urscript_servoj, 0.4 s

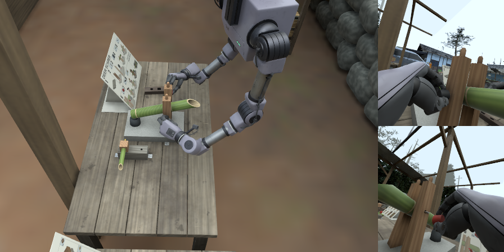R joints -28 6 76 -35 58 51, 311 -174 168, 61 65 -47, 59 3 81, 15, tips 15 32 124, 22 62 125, 5 62 126, -12 43 56, -28 40 51. L joints -3 0 60 -77 67 104, 391 24 179, -7 -90 -42, -81 30 -50, 15, tips 14 -30 124, 22 -61 125, 5 -60 125, -12 -43 55, -28 -40 51. Torso joints 603. Base. Camera 646 1003 1327, -23 -60 -76, -95 31 5
servoj([-0.4928, 0.0962, 1.3236, -0.6040, 1.0102, 0.8894]) # right
rq_move(216) # right
set_thumb([0.015, 0.032, 0.124]) # right
set_index([0.022, 0.062, 0.125]) # right
set_middle([0.005, 0.062, 0.126]) # right
set_ring([-0.012, 0.043, 0.056]) # right
set_little([-0.028, 0.040, 0.051]) # right
servoj([-0.0531, -0.0023, 1.0502, -1.3496, 1.1747, 1.8196]) # left
rq_move(214) # left
set_thumb([0.014, -0.030, 0.124]) # left
set_index([0.022, -0.061, 0.125]) # left
set_middle([0.005, -0.060, 0.125]) # left
set_ring([-0.012, -0.043, 0.055]) # left
set_little([-0.028, -0.040, 0.051]) # left
set_torso([0.603])
set_base([0.000, 0.000, 0.0000])

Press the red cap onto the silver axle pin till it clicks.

servoj([-0.4722, 0.0212, 1.3045, -0.5015, 1.0028, 0.9539]) # right
rq_move(254) # right
set_thumb([0.019, 0.063, 0.110]) # right
set_index([0.021, 0.045, 0.118]) # right
set_middle([0.005, 0.044, 0.117]) # right
set_little([-0.027, 0.040, 0.051]) # right
servoj([-0.0525, -0.0038, 1.0453, -1.3494, 1.1740, 1.8162]) # left
rq_move(253) # left
set_thumb([0.020, -0.072, 0.102]) # left
set_index([0.020, -0.039, 0.115]) # left
set_middle([0.005, -0.039, 0.113]) # left
set_little([-0.028, -0.041, 0.051]) # left
set_base([0.000, 0.000, -0.0001])
